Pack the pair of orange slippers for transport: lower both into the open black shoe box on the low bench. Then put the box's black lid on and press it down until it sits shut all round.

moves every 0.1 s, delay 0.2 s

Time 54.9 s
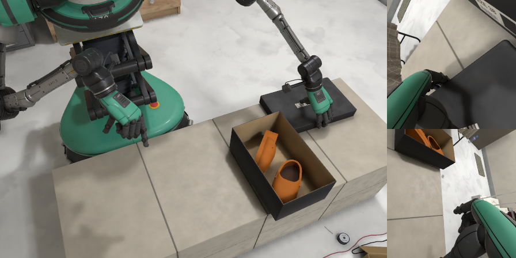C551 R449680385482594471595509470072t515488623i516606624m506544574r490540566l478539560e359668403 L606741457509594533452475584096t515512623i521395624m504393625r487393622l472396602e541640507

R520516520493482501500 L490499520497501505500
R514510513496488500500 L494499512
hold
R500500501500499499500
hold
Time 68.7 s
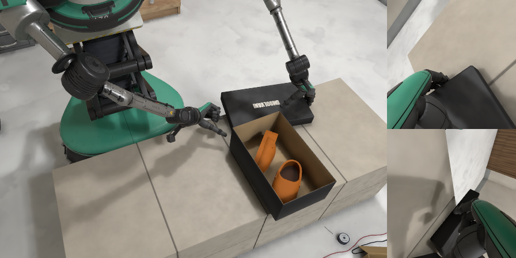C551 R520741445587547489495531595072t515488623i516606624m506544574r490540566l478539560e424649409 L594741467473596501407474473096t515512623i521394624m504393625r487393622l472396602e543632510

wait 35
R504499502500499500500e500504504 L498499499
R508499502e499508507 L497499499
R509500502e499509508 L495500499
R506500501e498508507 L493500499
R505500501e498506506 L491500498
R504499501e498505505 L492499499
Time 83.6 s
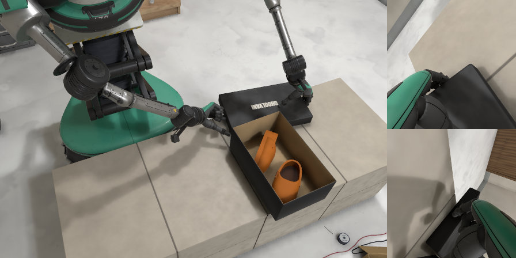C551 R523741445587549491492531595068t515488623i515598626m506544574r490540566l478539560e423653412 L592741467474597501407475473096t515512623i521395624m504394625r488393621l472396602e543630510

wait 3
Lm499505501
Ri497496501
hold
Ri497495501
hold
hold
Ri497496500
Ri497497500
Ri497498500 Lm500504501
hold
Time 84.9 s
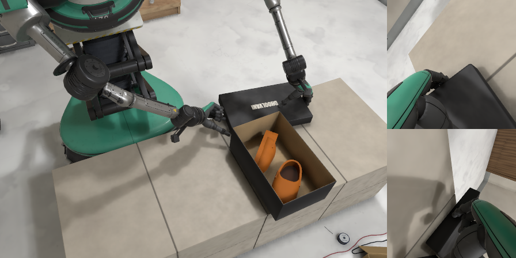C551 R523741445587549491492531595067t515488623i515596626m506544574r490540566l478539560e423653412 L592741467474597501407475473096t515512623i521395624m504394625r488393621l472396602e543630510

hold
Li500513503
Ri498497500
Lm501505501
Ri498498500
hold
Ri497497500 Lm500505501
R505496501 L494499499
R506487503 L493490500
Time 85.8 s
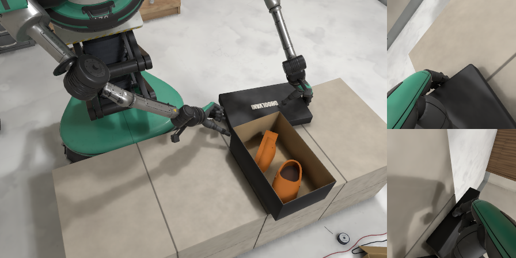C551 R523741445587549491492531595068t515488623i516598625m506544574r490540566l478539560e423653412 L592741467474597501407475473096t515512623i522395624m505394625r488393621l472396602e543630510

R507477505i497496501 L492480501
R507470506i497495501 L491474501i499514503m499505500r499501500
R506467505i496493501 L491472502
R506463503 L492469501i498514504
R507460502i495492501 L492466499m499507501r500502501
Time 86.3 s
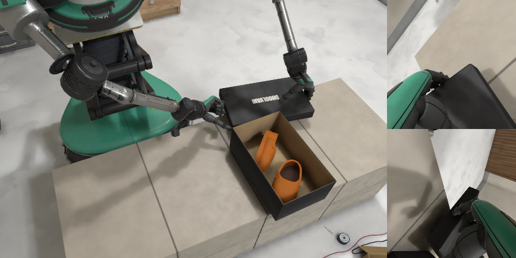C551 R523733447587549492491531595070t515488623i517601625m506544574r490540566l478539560e424647407 L591732468475597501407476473096t515512623i522394624m504392625r488392621l472396602e545621511

R507458501i494493501 L493463498i499515504
R507457501i494492501 L493462499i499516504m500508502r500503501
R508456500 L492462499
R507460499501504498500i494491501 L492466495500501502500
R505473496501507498500i493491501 L492479480500506502500m500508501r500504501
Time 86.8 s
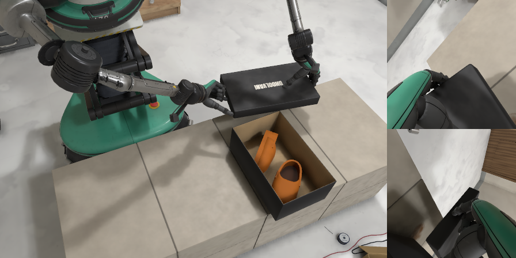C551 R523714448587549492491531595069t515488623i517600626m506544574r490540566l478539560e425631398 L591713468475597501407476473096t515512623i521393624m504392625r487392621l472396602e546599506

R503487493500510498500 L492493466500511503500m500509501
R503496491500512498500 L491502458500514503500
R503498490500512498500 L490503457500514502500m500510501r500505502
R504498489500512498500 L489503456499515502500
R505498488500513498500i493489501 L489504456499515502500
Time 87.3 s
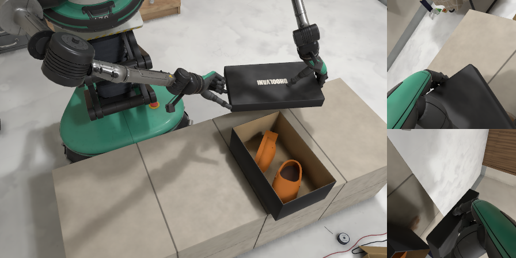C551 R521706445586549486498531595070t515488623i516602625m506544574r490540566l478539560e424622394 L591705456475597506404476488096t515512623i521393623m504392625r487391621l472396602e546594505

R506499488500513498500 L489504458500514502500i500515504m500511502r501506502
R507499487499513498500i494487502 L488505460501513502500e491581505
R508499487499513498500e494516499 L487504460500514502500e490565490
R509498487499514498500e493518500 L486504458500515502500r500507502
R509499487499514498500 L485504460501515502500m499512502
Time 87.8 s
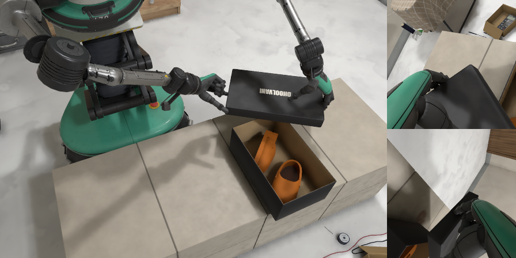C551 R520706442584549475510531595072t515488623i514606623m506544574r490540566l478539560e422624392 L589705435477597512404475512096t515512623i522394624m504392625r488392621l472396602e545624509

R510499486499513498500 L484505461501515501500
R511499485499513498500i496484503e496518503 L484504462501515501500r500507501
R512499484499514499500e497519504 L484504462500515502500i499514503r500507501
R513500483499514499500 L483504462501515502500r500507501
R514500483498514499500 L482505463501516502500m499512501
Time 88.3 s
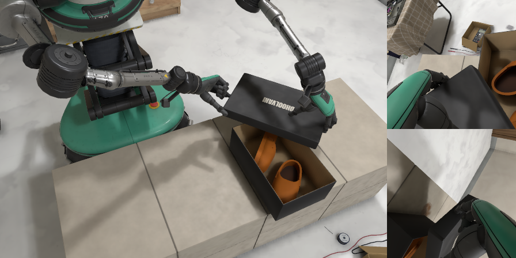C551 R522705438580549464523530593073t515488623i514607623m506544574r490540566l478539560e419629392 L585705414481597517410476537096t515512623i522394624m504393625r488392621l472396602e542641497

R515499482498514498500e499519508 L482504463501516501500r500507502
R516499481498514498500i497482504e499521509 L482504465501516501500
R516501478498514499500e498523509 L481503465501516501500i499513503m500512501
R516501478498514499500e499522511 L481504466502515501500r500508502
R517500477498514499500e499523513 L481504467502515501500
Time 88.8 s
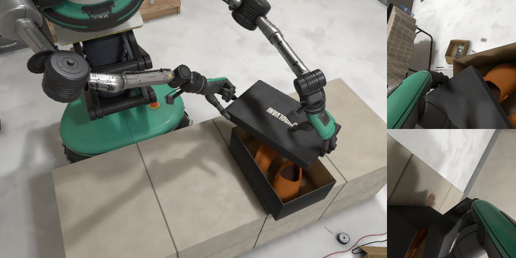C551 R526705434573549453537529588074t515488623i514610621m506544574r490540566l478539560e419635394 L579705395486597522424476560096t515512623i521395624m504393625r488393621l472396602e539647481

R517500476497514499500e500522515 L482503469502515501500
R517501475497514500500i498480506e501522516 L482504471501515501500i499513503
R516501475498513500500i498479506e502520517 L483504472501515501500
R515501476498512499500e502519517 L484504476502513501500
R513501478498511499500e502516516 L487502481502511501500
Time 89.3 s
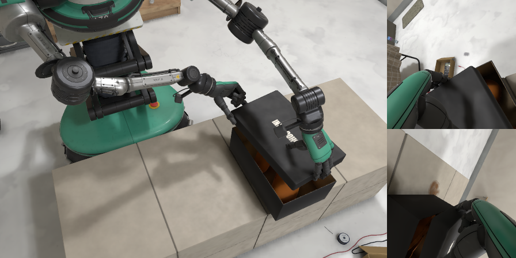C551 R533705428565549442550530582076t515488623i514614620m506544574r490540566l478539560e419644399 L572705377493597524443476579096t515512623i521396624m504394625r488393621l472396602e535648466

R508502482e502511512 L491503492
Ri499477507e501506507
hold
hold
hold
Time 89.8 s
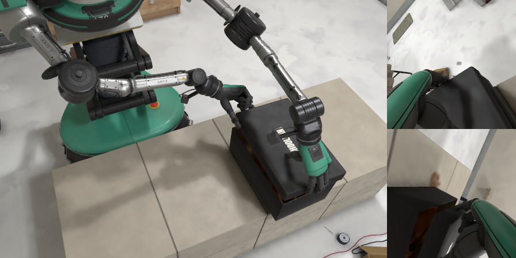C551 R537705424561549438555529578076t515488623i515614620m506544574r490540566l478539560e420649404 L568705369496597525454476585096t515512623i521396624m504394625r488393621l472396602e532647458

Lm500510501
hold
Lr500507502
Lm499510502
hold
hold
hold
Lm500510501
hold
hold
hold
Lm500509501r500507502
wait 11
Lm500508500
hold
hold
Lr500507502
Li500512503m500508501
hold
Lr500507502
hold
hold
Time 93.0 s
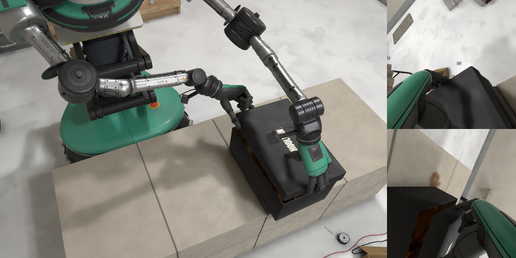C551 R537705424561549438556529578076t515488623i515614620m506544574r490540566l478539560e420649404 L568705369496597525454476585096t515512623i521396624m504393625r488393622l472396602e532647458

Lm500508502
hold
Li499513503
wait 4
Lm499509501
Lr500508501
hold
hold
hold
Lr500507502
hold
hold
hold
Lm500508501
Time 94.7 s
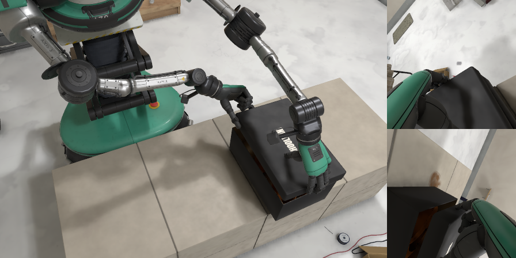C551 R537705424561549438556529578077t515488623i515614620m506544574r490540566l478539560e420649404 L568705369496597525454476585096t515512623i521396624m504394625r487393621l472396602e532647458

hold
hold
Lr500507503
hold
hold
Lr500508502
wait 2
Lr500508501
hold
Ri497476507
hold
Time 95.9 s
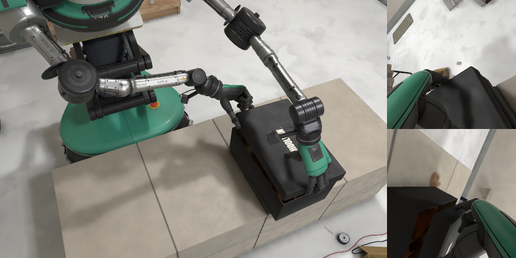C551 R537705424561549438556529578077t515488623i515614620m506544574r490540566l478539560e420649404 L568705369496597525454476585096t515512623i521396625m504394625r487393622l472396602e532647458

hold
Lr500507502
hold
Lm500508500
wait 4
Lm500507501
hold
Lm500507502
R501502489 L499503506502499500500
R496504490498504496500e490515503 L496502507502499497500
R491507490499503492500e479527504 L492500508502498494500
R488509490499502490500i498477507e471535508 L489500509503497493500
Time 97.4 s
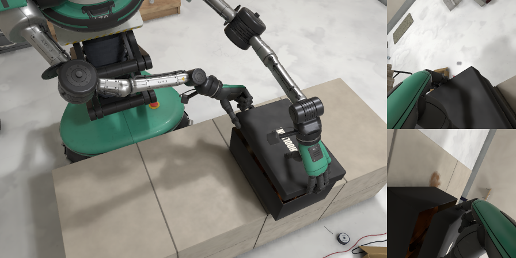C551 R537705424561549438556529578076t515488623i515614620m506544574r490540566l478539560e420649404 L568705369496597525454476585096t515512623i521396624m504394625r487393622l472396602e532647458

R489508490499502490500e471535513 L489499509503497493500
R489509491499502490500 L490499509502497492500
R490509491499503490500 L490500508502498493500
R494511491498503493500 L493506507502498496500
R498512491 L496513507
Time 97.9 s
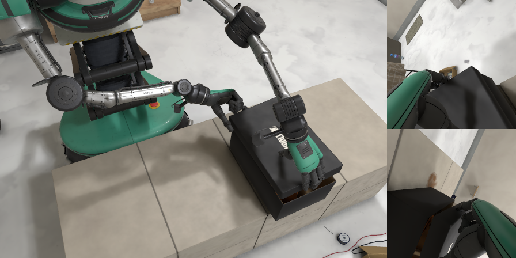C551 R531708424570539441558518580076t515488623i515613620m506544574r490540566l478539560e407663407 L564703371509596525448483584096t515512623i521396625m504394626r487393622l472396602e533649463

R501513491 L498518506
R503512490 L499517505
R508508489 L504513504
R513502487 L509508502m499507501
R516500485 L512504500
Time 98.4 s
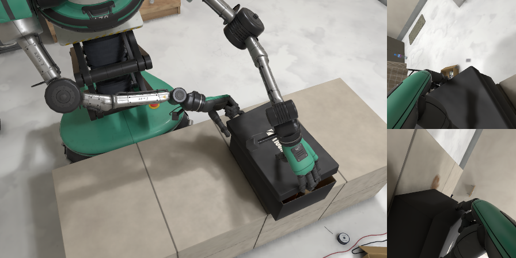C551 R530713424572536441558516580076t515488623i515613621m506544574r490540566l478539560e403668412 L563707371511596525447484583096t515512623i521396624m504394626r487393622l472396602e532651463

R516499485 L512504500
R513499486 L509505502502499501500m500507500
R509499488500504501500 L506507503502499502500
R507500488500505502500 L504508504502499503500
R507500488499505503500 L504509504502499503500
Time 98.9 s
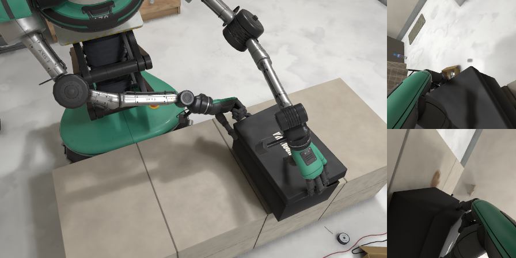C551 R536714422572536441558516580076t515488623i515613620m506544574r490540566l478539560e409666414 L569708369511596525447484583096t515512623i521396624m504394625r487393622l472396602e531650459

R507500489499504504500 L504511505503499504500
R505500489500504505500 L503514505503499506500m500507501r500506501
R505500489500504506500e511491500 L502515505503499506500
R505501488500505506500 L502515505503499506500
R505502489500505506500 L502515505503499506500
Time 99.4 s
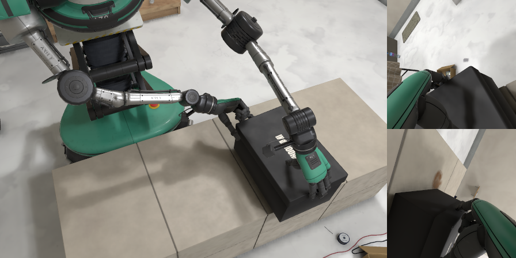C551 R538715421570541441557519580076t515488623i515613620m506544574r490540566l478539560e413662412 L571712368504596526449479584096t515512623i521396624m504394625r487393622l472396602e530649455

R505501488499504506500 L502514506503499506500i499513503
R504501488e507497504 L501510506
Re503502506 L500506506502499502500m500507502
hold
hold
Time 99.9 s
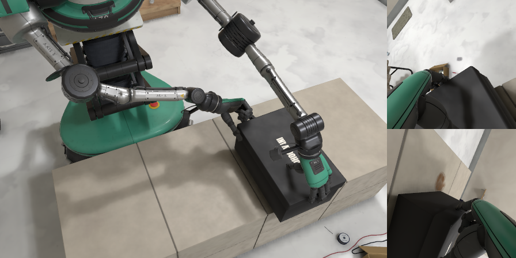C551 R539716421566547442554523581076t515488623i515614620m506544574r490540566l478539560e418657411 L572716367497596528451474583096t515512623i521396624m504394625r487393621l472396602e527647449

hold
L499504507r501507502
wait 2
Lm499507501r500507502
Ri497477506
hold
Lm500508501
hold
Li499513503
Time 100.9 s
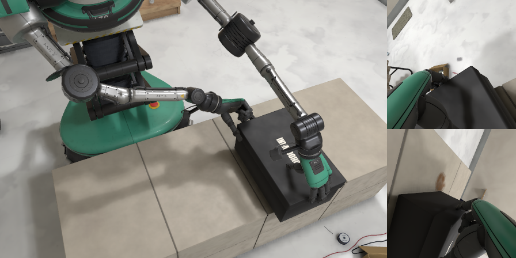C551 R539716421566548442555523581076t515488623i515614620m506544574r490540566l478539560e418657411 L572716367497596527451475583096t515512623i521396624m504393625r488393621l472396602e527647449

Lr500507502
R502502490 L499505507501499501500
R502506490 L499510508499499499500
R501509491 L499514508496499498500m500508500
R500510492e499511513 L499516506494499497500r500507502
R498508496 L501514502494499497500
R496504504 L504512495494500497500m500506501
R494500510 L506510489494500497500t500496502r500504501
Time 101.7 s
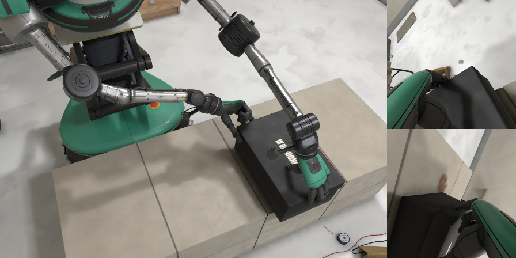C551 R539718421566548442555523581076t515488623i515613620m506544574r490540566l478539560e418659413 L572719367499597522451480585096t516513623i521396625m504394625r488394622l472396602e528650454

R493498514 L507507486t500492503m500499500r500499500
R494494513 L507500487t500486505i500501500m500494499r500495499
R496485510i501501501 L506488490t501480508i501489498m500493499r500494498
R498476505i502511498 L504479494t502480507i501487497
R500470501i502513498 L502471499t502485504i501489497m500498500
